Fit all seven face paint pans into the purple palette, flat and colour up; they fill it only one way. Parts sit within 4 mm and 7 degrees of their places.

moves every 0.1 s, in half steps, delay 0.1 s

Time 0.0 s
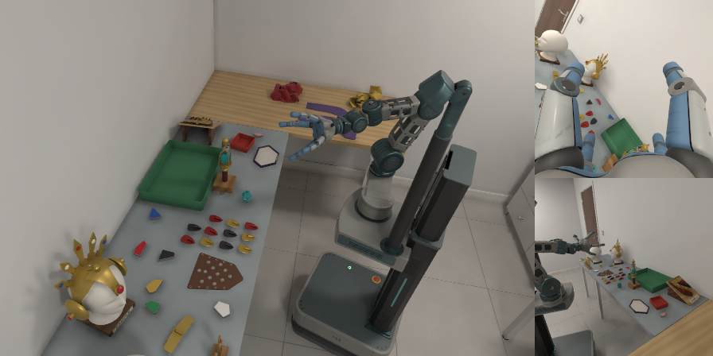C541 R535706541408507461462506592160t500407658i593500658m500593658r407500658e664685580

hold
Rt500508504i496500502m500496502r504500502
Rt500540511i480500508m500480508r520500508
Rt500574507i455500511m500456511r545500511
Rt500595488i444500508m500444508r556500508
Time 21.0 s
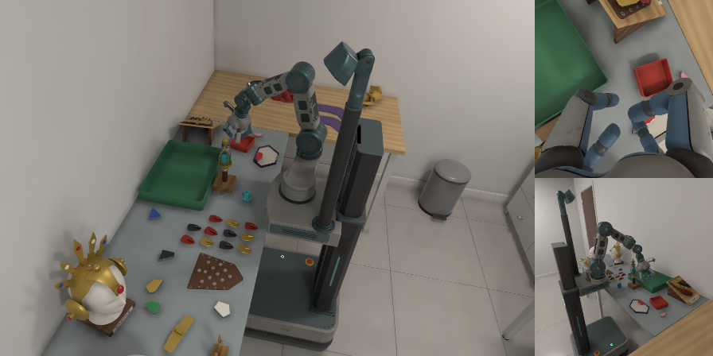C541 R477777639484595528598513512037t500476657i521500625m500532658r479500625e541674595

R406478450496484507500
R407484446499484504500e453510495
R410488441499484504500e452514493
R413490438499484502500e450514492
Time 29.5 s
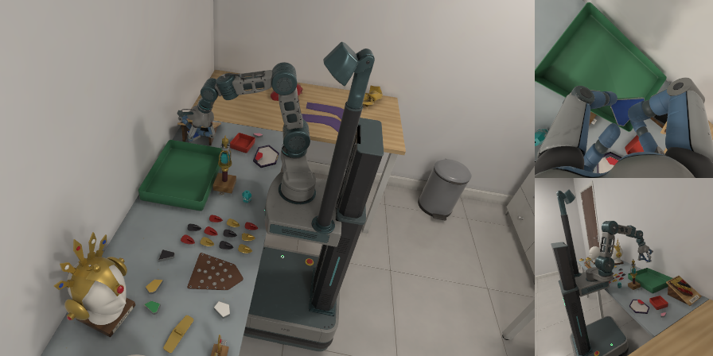C541 R437755606469594516528493596038t500471657i521500625m500529658r479500625e526674590

R582504574512490490500
R585508569509490489500
R586512567510490491500
R587516562510490491500
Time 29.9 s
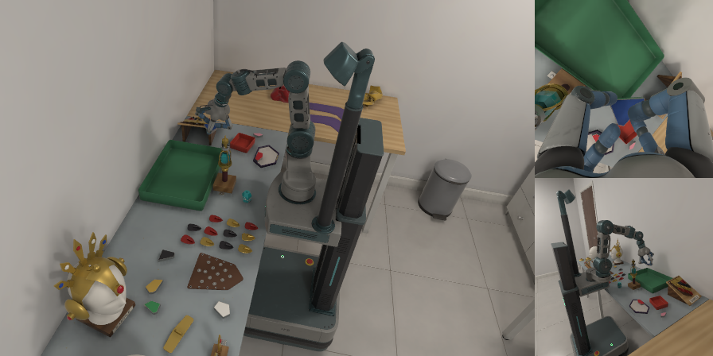C541 R455756622473594520519484597038t500471657i521500625m500529658r479500625e538672591

R590520559509490489500
R591524555509488489500
R592526552507488490500
R593532548504488491500
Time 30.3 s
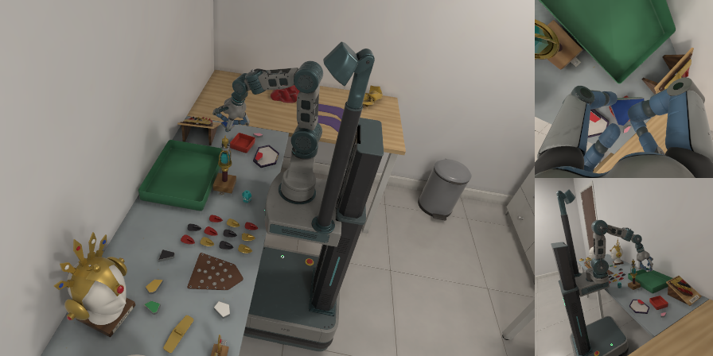C541 R473760634477594525509476597038t500471657i521500625m500529658r479500625e549672591

R592536544498488494500
R593540541491486498500
R595544539486484502500e536508517
R594552535481484506500
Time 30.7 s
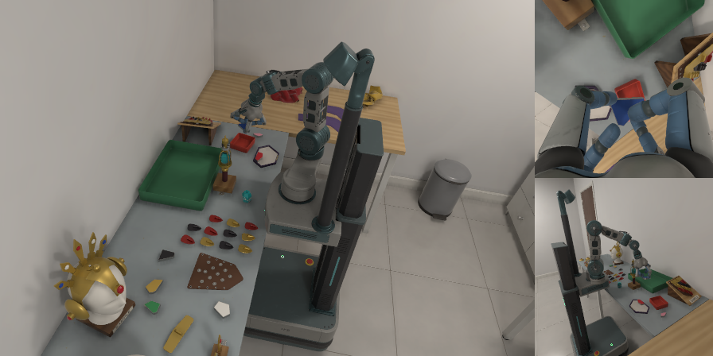C541 R493767644479595522499477597038t500471657i521500625m500529658r479500625e557672591

R592556529479484508500
R586562525480484510500
R583570520482484511500
R577576515484484511500
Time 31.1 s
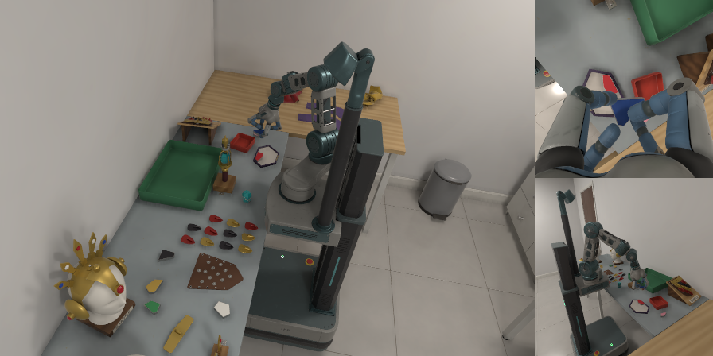C541 R512779650473596506487491599038t500471657i521500625m500529658r479500625e563675599

R565580510486486510500
R548580507490488507500
R534574503495490506500
R519560501499492502500
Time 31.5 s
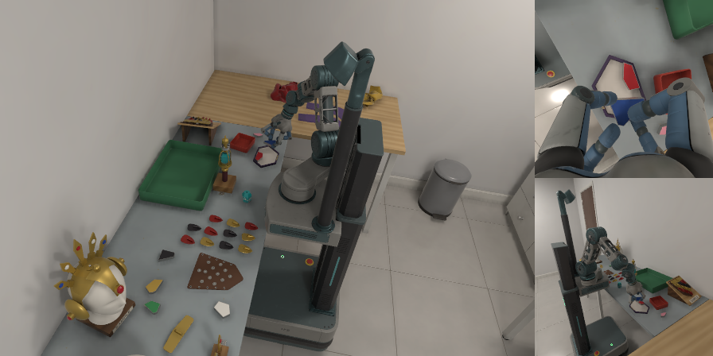C541 R526796652466594493477500597038t500471657i521500625m500529658r479500625e567682614

R510544499498494501500e503528526
R502524499500496500500
R500508500
hold
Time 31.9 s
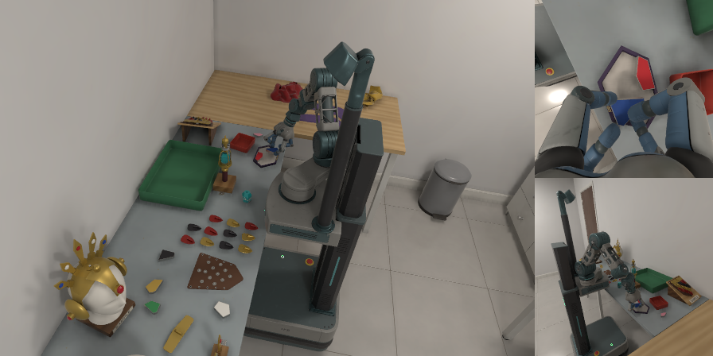C541 R529806652465593490472500596038t500471657i521500625m500529658r479500625e568688620

hold
hold
R500504500500502500500
R501510502502504499500
R501518502
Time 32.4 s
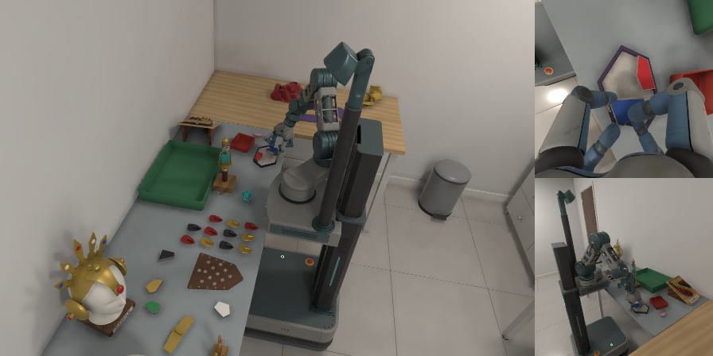C541 R529806652465593490473500596038t500471657i521500625m500529658r479500625e568688620

R500520500
R500518500
R500512500
hold
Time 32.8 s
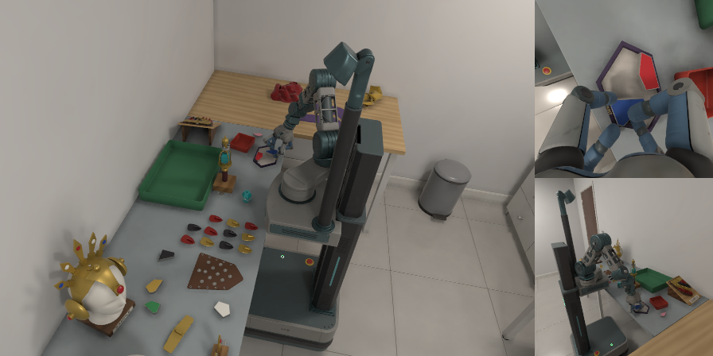C541 R529810653465593491474499597038t500471657i521500625m500529658r479500625e567690622

hold
hold
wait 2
Rt500496501m500510500
Rt500494502m500509499
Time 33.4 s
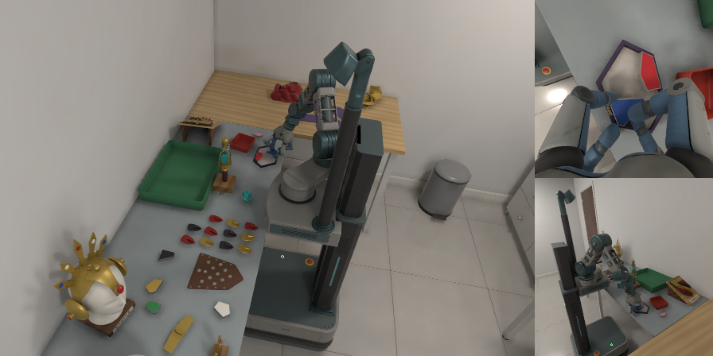C541 R529811653465593491474499597038t500471657i521500625m500529658r479500625e567691623

Rt500493502m500508498
Rt500499500m500506499
Rt500503499m500502500
hold
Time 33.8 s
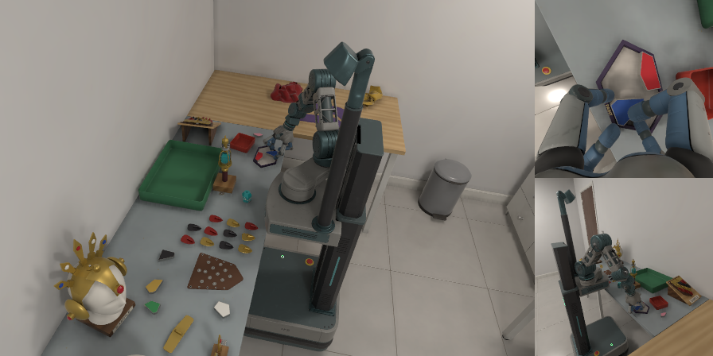C541 R529811653465593491474499597054t500466659i521500625m500539657r479500625e567691623

hold
Rt500501500
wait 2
R500482500
R497464505501500498500
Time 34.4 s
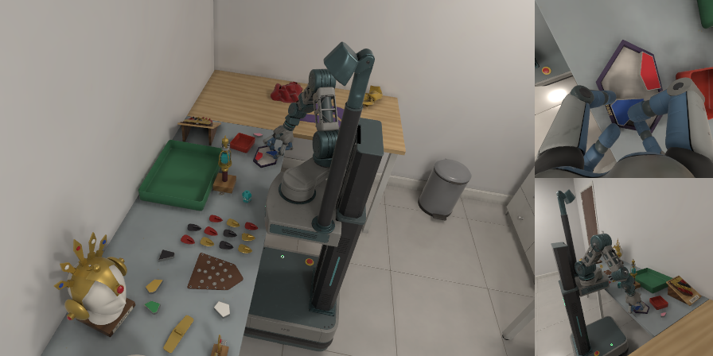C541 R529811653465593491474499597051t500469658i521500625m500539657r479500625e567691623

R488458522510500491500
R477464542518498482500
R471476550525498478500
R470486555527498480500
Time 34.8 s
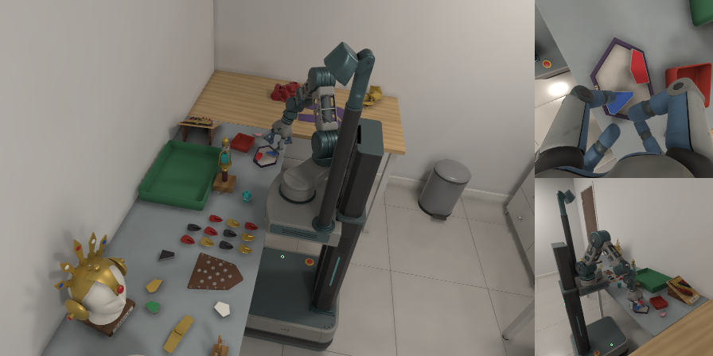C541 R526803657471596498473494596051t500469658i521500625m500539657r479500625e564686618

R464492571521496486500
R456496592510494491500
R454502601500494494500
R459506595494494495500e463550565
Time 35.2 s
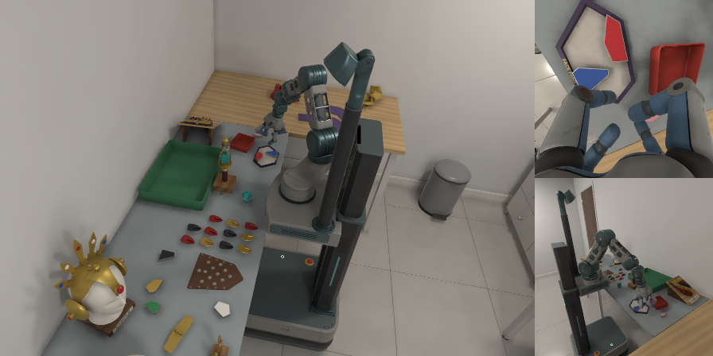C541 R519801673481598510469484594051t500469658i521500625m500539657r479500625e555687621

R464508583485492498500e469564574
R471512571477492500500
R477518557480494502500
R484520538489496499500
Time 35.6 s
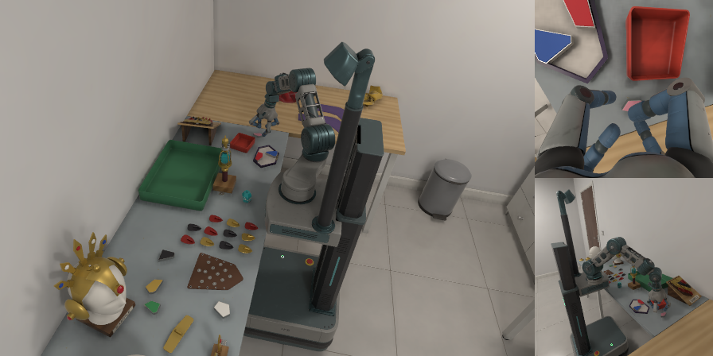C541 R511803690483599498464495593051t500469658i521500625m500539657r479500625e547699636

R493514519
hold
R499500502
hold
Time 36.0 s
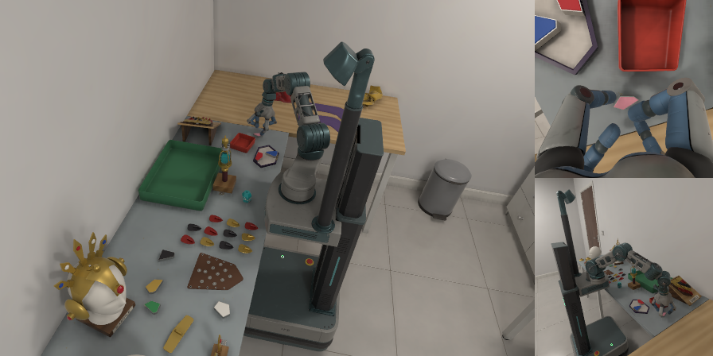C541 R509806695484598493462500593051t500469658i521500625m500539657r479500625e544706643

hold
R500498500
hold
R500498500
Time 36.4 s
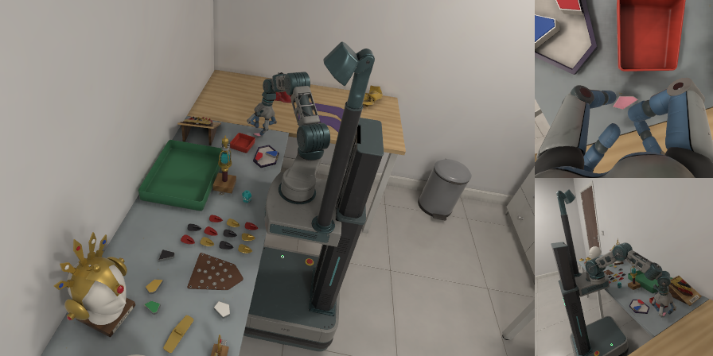C541 R509806695483598493463500593051t500469658i521500625m500539657r479500625e544706642

R500498500
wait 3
Rm500491500
hold
hold
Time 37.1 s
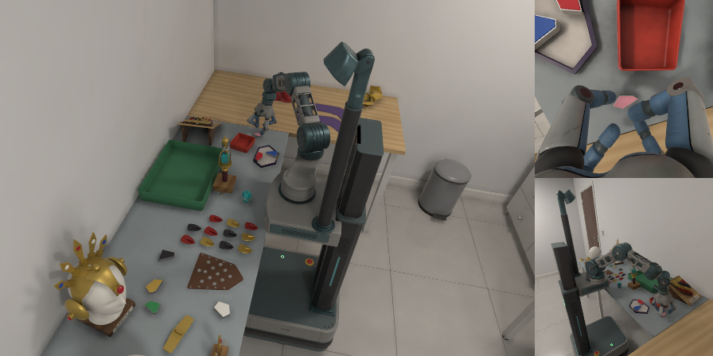C541 R509806695483598493463500593047t500469658i521500625m500535657r479500625e544706642

hold
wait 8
R500502500
hold
hold
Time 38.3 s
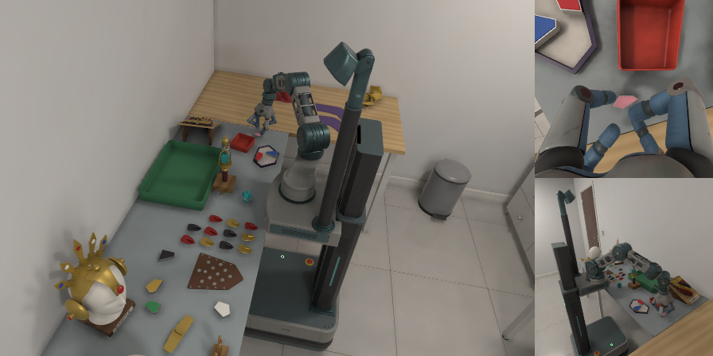C541 R509806695483598493463500593042t500469658i521500625m500530657r479500625e544706642

hold
R500512500
R498524501
R498530501
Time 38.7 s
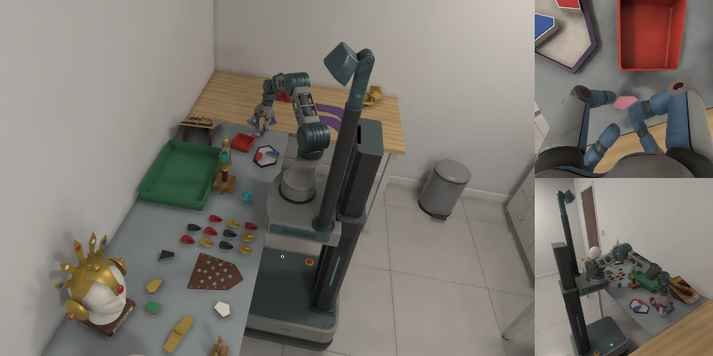C541 R509808695483598493462500593042t500469658i521500625m500530657r479500625e544707643

R500526500
R502520499
R500514500
hold
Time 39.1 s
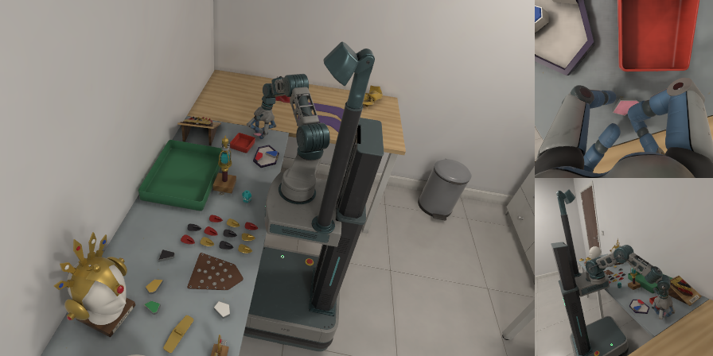C541 R509813695483598493462500593042t500469658i521500625m500530657r479500625e543709644

R500502500
hold
hold
hold
Rt500511500m500492501
